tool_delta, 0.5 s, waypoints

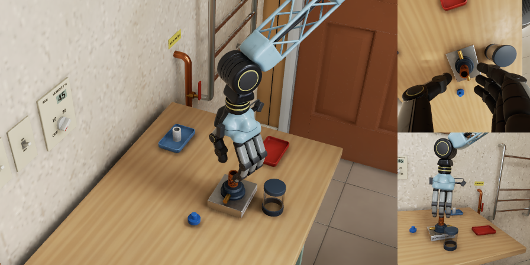R 90 952 1113, -1 100 0, 70 0 -72, 54, tips 0 -39 176, 30 37 178, 0 38 178, -30 37 178. Camera 1083, 0 61 79, 100 0 0

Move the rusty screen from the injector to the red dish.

R500500511500500500488t500507500i500493500m500493500r500493500
